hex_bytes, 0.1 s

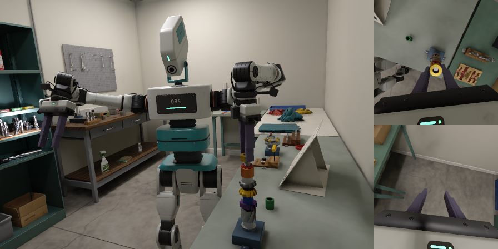R -524 205 871, -16 88 -44, -94 0 35, 56. L 175 254 747, 0 100 0, 9 0 -100, 38. Base. Camera 1325, -1 19 98, 100 7 0

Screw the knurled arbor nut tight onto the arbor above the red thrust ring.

8008008008008008008F08027FD81E800800800C7A800800800
